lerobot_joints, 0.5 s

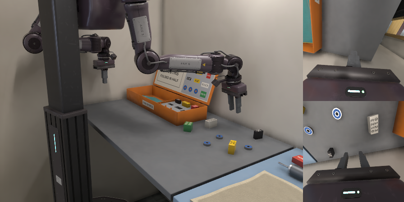R joints 7 1 36 85 3 -80 -17, 454 -464 904, 17 -7 -98, 38 93 0, 33. L joints -38 13 -15 130 37 -91 67, 255 222 952, 0 0 -100, -100 9 0, 0. Torso joints 913. Base. Camera -625 -993 1278, 69 67 -29, 70 -72 1
{"right_j1.pos": 7.0, "right_j2.pos": 0.7, "right_j3.pos": 36.3, "right_j4.pos": 84.5, "right_j5.pos": 2.9, "right_j6.pos": -80.2, "right_j7.pos": -17.0, "right_grip.pos": 30, "left_j1.pos": -37.5, "left_j2.pos": 12.8, "left_j3.pos": -14.6, "left_j4.pos": 130.3, "left_j5.pos": 37.5, "left_j6.pos": -90.8, "left_j7.pos": 66.9, "left_grip.pos": 0, "t1.pos": 912.6, "forward.pos": 0.0, "left.pos": 0.0, "turn_left.pos": 0.0}

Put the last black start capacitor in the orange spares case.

{"right_j1.pos": 13.8, "right_j2.pos": 7.5, "right_j3.pos": 48.6, "right_j4.pos": 70.6, "right_j5.pos": -2.6, "right_j6.pos": -72.0, "right_j7.pos": -21.8, "right_grip.pos": 30, "left_j1.pos": -37.5, "left_j2.pos": 12.7, "left_j3.pos": -14.5, "left_j4.pos": 130.3, "left_j5.pos": 37.5, "left_j6.pos": -90.8, "left_j7.pos": 66.7, "left_grip.pos": 3, "t1.pos": 912.6, "forward.pos": 0.0, "left.pos": 0.1, "turn_left.pos": 0.0}
